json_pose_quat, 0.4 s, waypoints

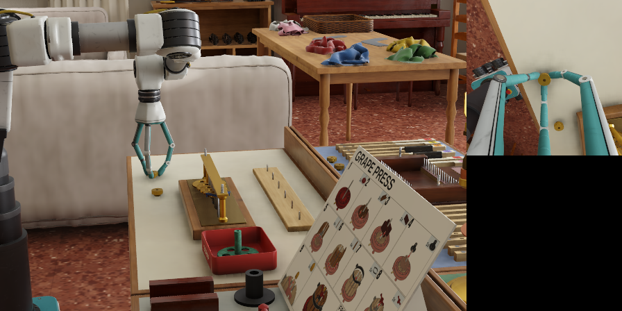R 432 83 14, 0 0 -100, 61 -79 0, 22, tips 0 -17 198, 15 9 199, -15 9 199. Camera 84 -1964 616, 26 93 -26, 96 -28 -2
{"arm": {"position": [0.432, 0.083, 0.014], "rotation": [0.001, -0.946, -0.325, 0.000], "gripper": 0.022, "thumb": [0.000, -0.017, 0.198], "index": [0.015, 0.009, 0.199], "middle": [-0.015, 0.009, 0.199]}}

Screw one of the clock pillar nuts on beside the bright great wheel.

{"arm": {"position": [0.433, 0.081, 0.040], "rotation": [0.002, -0.940, -0.341, 0.000], "gripper": 0.007, "thumb": [0.000, -0.008, 0.196], "index": [0.001, 0.001, 0.194], "middle": [-0.003, 0.001, 0.195]}}
